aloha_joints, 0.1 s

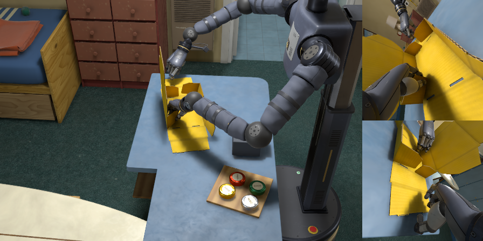R joints 58 53 -80 76 113 -34 -73, 600 -274 20, 26 2 -96, 37 92 12, 29, tips 16 17 107, 16 77 107, 6 44 74, -10 40 66, -22 39 59. L joints 44 31 -60 88 60 -46 -39, 581 64 24, 33 1 -94, -24 97 -7, 0, tips 20 -59 121, 19 -74 125, 3 -57 129, -11 -51 119, -23 -86 109. Torso joints 749. Base. Camera 505 1546 1236, 3 -77 -63, -100 -2 -2
[0.765, 0.537, -1.041, 1.530, 1.046, -0.809, -0.685, 0.00, 0.020, -0.059, 0.121, 0.019, -0.074, 0.125, 0.003, -0.057, 0.129, -0.011, -0.051, 0.119, -0.023, -0.086, 0.109, 1.007, 0.934, -1.394, 1.330, 1.977, -0.595, -1.280, 0.30, 0.016, 0.017, 0.107, 0.016, 0.077, 0.107, 0.006, 0.044, 0.074, -0.010, 0.040, 0.066, -0.022, 0.039, 0.059, 0.749, 0.000, 0.000, 0.000]

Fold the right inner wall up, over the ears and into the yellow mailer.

[0.760, 0.531, -1.044, 1.511, 1.048, -0.807, -0.685, 0.00, 0.019, -0.089, 0.099, 0.020, -0.061, 0.122, 0.005, -0.033, 0.117, -0.011, -0.050, 0.119, -0.026, -0.086, 0.110, 0.998, 0.917, -1.388, 1.306, 1.982, -0.596, -1.295, 0.30, 0.016, 0.017, 0.107, 0.016, 0.078, 0.107, 0.007, 0.044, 0.074, -0.010, 0.040, 0.066, -0.021, 0.040, 0.058, 0.748, 0.000, 0.000, 0.000]
